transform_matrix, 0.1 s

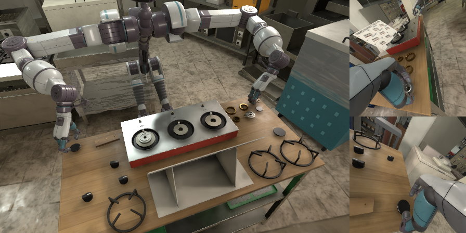R 585 -520 35, 1 -1 -100, 86 -50 1, 32, tips 24 22 136, 24 94 137, 8 54 93. L 599 515 27, 0 0 -100, -46 89 0, 32, tips 22 -31 153, 33 -84 155, 9 -83 154. Base. Camera 1336 -237 817, -68 22 -70, 33 94 -2
right matrix: 0.503 0.864 0.009 0.585 0.864 -0.503 -0.008 -0.520 -0.002 0.012 -1.000 0.035; gripper: 0.032; thumb: 0.024 0.022 0.136; index: 0.024 0.094 0.137; middle: 0.008 0.054 0.093
left matrix: -0.890 -0.456 -0.003 0.599 -0.456 0.890 -0.002 0.515 0.004 -0.001 -1.000 0.027; gripper: 0.032; thumb: 0.022 -0.031 0.153; index: 0.033 -0.084 0.155; middle: 0.009 -0.083 0.154
base: 0.000 0.000 0.000

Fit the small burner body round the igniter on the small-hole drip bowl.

right middle: 0.008 0.054 0.094
left matrix: -0.890 -0.456 -0.003 0.599 -0.456 0.890 -0.002 0.515 0.003 -0.001 -1.000 0.027; gripper: 0.018; thumb: 0.022 -0.041 0.150; index: 0.033 -0.078 0.153; middle: 0.008 -0.078 0.153
